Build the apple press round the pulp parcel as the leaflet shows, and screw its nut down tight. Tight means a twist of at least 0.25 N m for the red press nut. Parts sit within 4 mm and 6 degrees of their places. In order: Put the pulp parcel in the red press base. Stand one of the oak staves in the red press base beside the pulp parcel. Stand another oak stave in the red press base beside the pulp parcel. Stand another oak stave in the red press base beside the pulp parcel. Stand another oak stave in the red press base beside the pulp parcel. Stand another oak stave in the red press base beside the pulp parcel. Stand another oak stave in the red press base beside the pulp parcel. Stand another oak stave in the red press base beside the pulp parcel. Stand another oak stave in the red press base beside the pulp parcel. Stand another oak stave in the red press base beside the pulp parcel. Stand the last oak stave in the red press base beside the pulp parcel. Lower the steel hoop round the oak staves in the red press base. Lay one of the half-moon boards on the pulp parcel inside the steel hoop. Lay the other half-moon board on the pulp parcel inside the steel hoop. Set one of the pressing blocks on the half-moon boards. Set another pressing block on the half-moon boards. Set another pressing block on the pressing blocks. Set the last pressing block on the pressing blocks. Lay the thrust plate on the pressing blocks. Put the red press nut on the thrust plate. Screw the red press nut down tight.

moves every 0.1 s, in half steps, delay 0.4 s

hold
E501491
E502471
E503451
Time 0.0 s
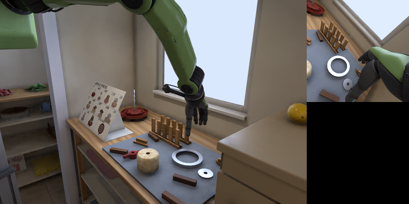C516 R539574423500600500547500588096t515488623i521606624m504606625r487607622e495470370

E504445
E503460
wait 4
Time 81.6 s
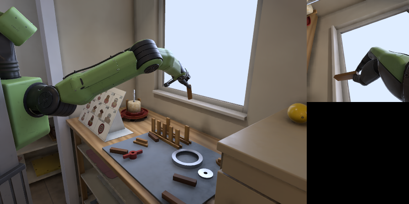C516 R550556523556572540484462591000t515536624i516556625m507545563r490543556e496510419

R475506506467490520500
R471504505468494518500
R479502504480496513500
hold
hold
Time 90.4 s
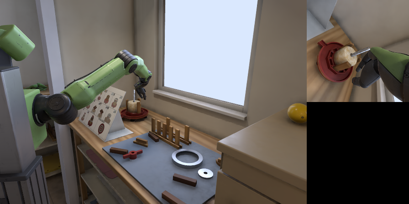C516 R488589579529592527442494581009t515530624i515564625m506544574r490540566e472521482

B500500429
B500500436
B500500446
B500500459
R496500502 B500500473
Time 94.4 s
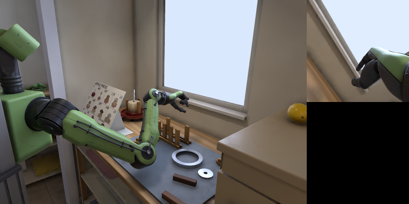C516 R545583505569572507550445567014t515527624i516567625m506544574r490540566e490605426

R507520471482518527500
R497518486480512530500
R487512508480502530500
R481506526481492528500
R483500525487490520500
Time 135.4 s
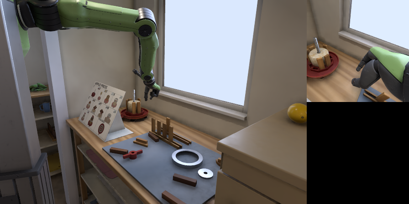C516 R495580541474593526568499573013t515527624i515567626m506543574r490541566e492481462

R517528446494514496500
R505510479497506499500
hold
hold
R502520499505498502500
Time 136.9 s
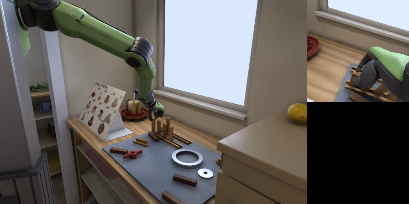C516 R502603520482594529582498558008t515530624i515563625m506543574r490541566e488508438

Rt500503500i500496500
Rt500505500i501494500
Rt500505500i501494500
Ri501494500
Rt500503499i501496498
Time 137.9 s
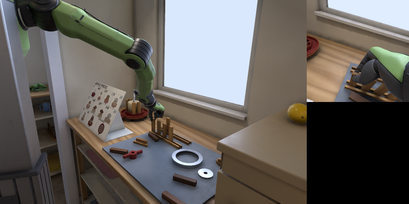C516 R502603521482594530582497557000t515535625i516556626m506543574r490540566e488509438

Rm500500497
R498500501m500500497r500500497
hold
R500496500m500500497r500501497
R500484500
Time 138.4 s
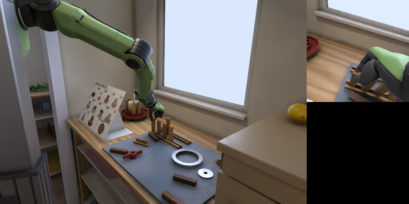C516 R502603520482594530582497557000t515536624i517556625m506544569r490540561e487509438

R501466502498502501500m500500497r500501498
R507444506495508498500
R512430508493516494500
R509432512497522488500m500501499r500501499
R505444513502526484500
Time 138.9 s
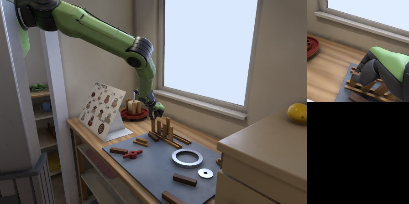C516 R502601521482594529582498557000t515536624i517556625m506544565r490541557e488508438

R503462507507522484500
R503478503506512489500
R506488498504506494500
R506492498501504497500
R504496499e498494507
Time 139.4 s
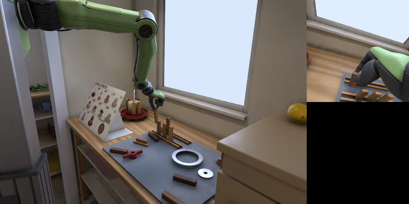C516 R505586524496595530590490543000t515536624i517556625m507545563r490543556e493483458

R501498502502502499500e503506490
Re502508488
R497498499
R499498498
R500498500499500498500t502511496
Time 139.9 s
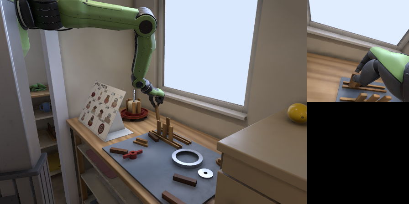C516 R506584524501594533591486538000t515536624i517556625m507545563r490543556e492479463

R501498502
R501496502502502499500
R501496502502502499500
hold
R500498500501500497500
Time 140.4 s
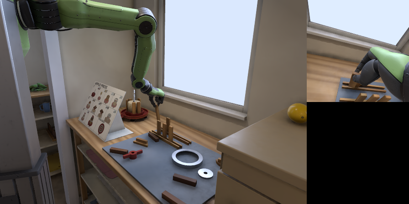C516 R506584524502594534592485537000t516536624i517556625m507545563r490543556e492480462

R500498500e500502496
R498498501e499498503
hold
hold
R500498500502502499500
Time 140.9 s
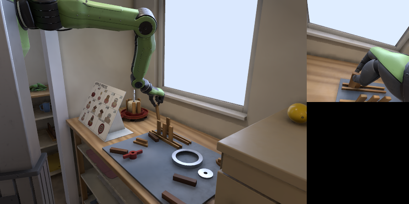C516 R506583524504594535592483536000t516536624i517556625m507545563r490543556e492480462

hold
hold
hold
R498500501
hold
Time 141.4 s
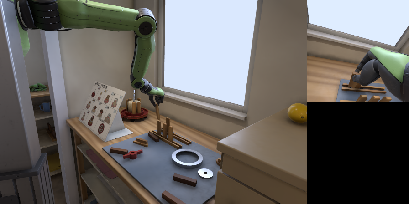C516 R506583524504594535592483535000t516536624i517556625m507545563r490543556e492481461

hold
hold
hold
Re497490514
R499498498
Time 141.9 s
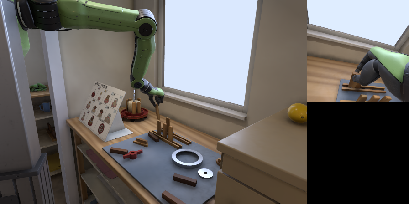C516 R506583524504593535592483535000t516536624i517556625m507545563r490543556e493482460

R500498500500502500500e499494509
R502496499502504499500
R503492501503504497500e502504493
R506482504508508493500e502506488
R516466509514516486500e500502500
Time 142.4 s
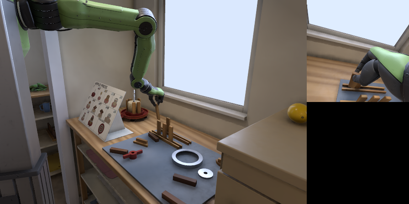C516 R506583524504593535592483535000t516536624i517556625m507545563r490543556e492481461

R527452515519522482500e500506496
R533446517520526481500
R534448516521528483500t503511496
R536454514518530486500
R534460515515534490500
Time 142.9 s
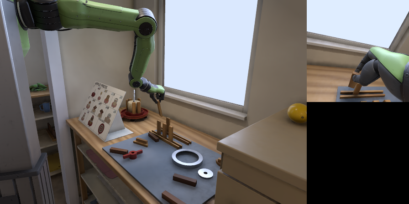C516 R509577526514590541593474525000t516536624i517556625m507545563r490543556e492481461

R529468514512536493500
R524474518510536498500
R521480522507536502500
R521480526506536504500
R524476529505536507500
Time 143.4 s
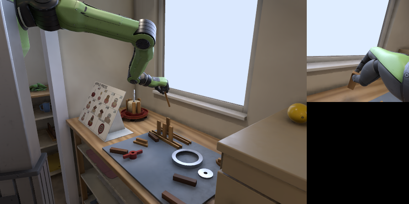C516 R519566530537580547592461494000t517536624i517556625m507545563r490543556e492492453

R530468531503536507500t500511497
R539462532500536511500
R546456529499534513500
R549454526498532518500
R546454523498528522500
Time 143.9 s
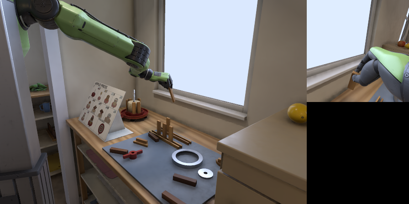C516 R526560537548580537586466463000t517536624i517556625m507545563r490543556e485511456

R538460519498524527500
R526468518497516531500
R513476516499510535500
R503484514498506529500
R498492507500502515500
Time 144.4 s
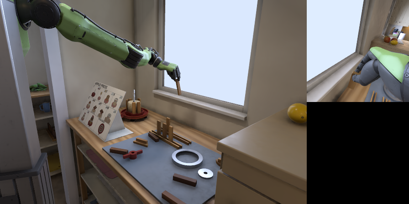C516 R537550543542588522577478440000t517536624i517556625m507545563r490543556e477513475

hold
R498500501
hold
hold
hold
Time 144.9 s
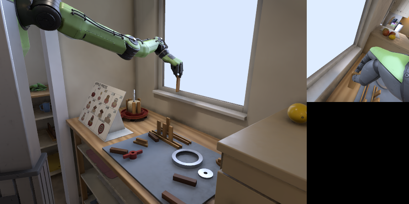C516 R539546546522596518576495435000t517536624i517556625m507545563r490543556e472504489

hold
R500500500500500500500
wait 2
B500500501
B500500509
B500500524
R496498501 B500500541
